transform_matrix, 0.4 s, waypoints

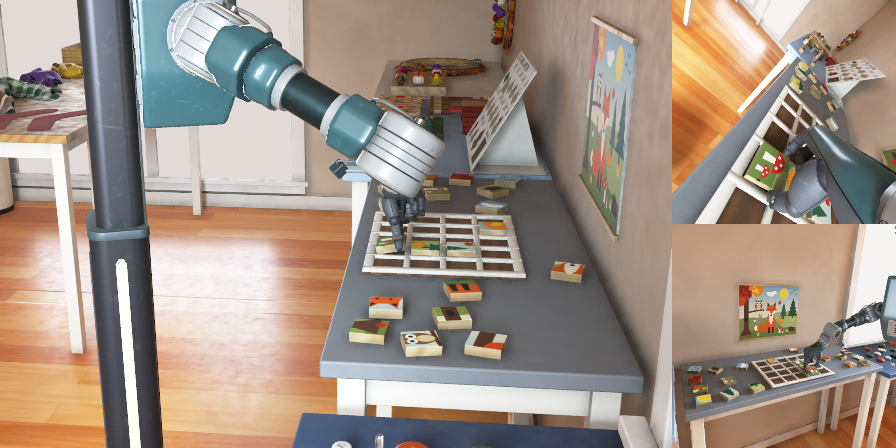R 425 -1 34, 12 -5 -99, 39 92 0, 32, tips 15 14 124, 15 78 125, 6 45 63, -10 43 56, -22 42 51. Base. Camera -128 -1526 589, 26 92 -31, 96 -27 0
matrix: -0.912 0.393 0.122 0.425 0.389 0.920 -0.051 -0.001 -0.132 0.001 -0.991 0.034; gripper: 0.032; thumb: 0.015 0.014 0.124; index: 0.015 0.078 0.125; middle: 0.006 0.045 0.063; ring: -0.010 0.043 0.056; little: -0.022 0.042 0.051
base: 0.000 0.000 0.000

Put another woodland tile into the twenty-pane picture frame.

matrix: -0.912 0.392 0.124 0.421 0.389 0.920 -0.051 0.001 -0.134 0.002 -0.991 0.033; gripper: 0.033; thumb: 0.015 0.013 0.124; index: 0.015 0.079 0.125; little: -0.021 0.041 0.051
